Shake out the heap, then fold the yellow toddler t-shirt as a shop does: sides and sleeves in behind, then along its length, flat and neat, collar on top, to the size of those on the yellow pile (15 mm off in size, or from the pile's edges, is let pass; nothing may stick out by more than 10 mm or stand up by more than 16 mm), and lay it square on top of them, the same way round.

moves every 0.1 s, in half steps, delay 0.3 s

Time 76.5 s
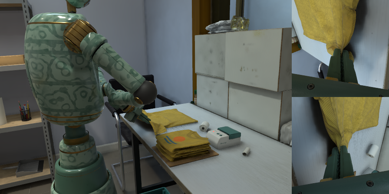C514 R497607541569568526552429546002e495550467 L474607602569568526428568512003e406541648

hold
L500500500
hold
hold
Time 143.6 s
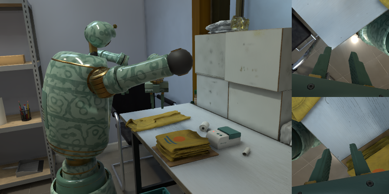C514 R510583526500600500600500491035e527521454 L460583619500600500450500413034e408523667

hold
hold
hold
hold
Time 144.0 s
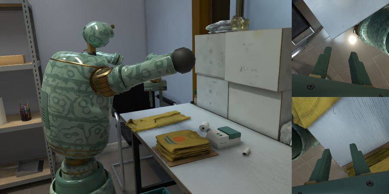C514 R508583533500600500600500498035e532521465 L453583622500600500456500410034e395523666

hold
hold
R503500504500498500500 L507500499500502500500
R509500509500496500500 L515500497500504500500
R517502514502494501500 L531502494498508499500
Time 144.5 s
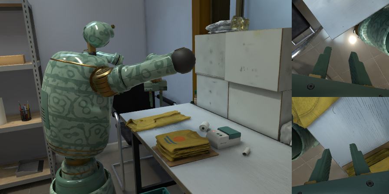C514 R509583533500600500600500498035e532521464 L454583622500600500456500410034e396523666

R523502520502490501500 L543504492498512499500
R530504528503486499500 L558504491499516497500
R535506536503484499500 L568504490499518497500
R541506541504482500500 L577506490497522496500
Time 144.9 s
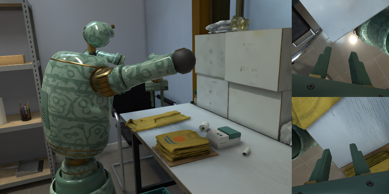C514 R511584535500600500600500501035e532522465 L457584622500600499453499412034e400522666

R546506544504480500500 L584508489497524496500
R549508548504478500500 L589508488497524496500
R551508549505478498500 L595510486497526496500
R550510551505478498500 L595510486496528495500
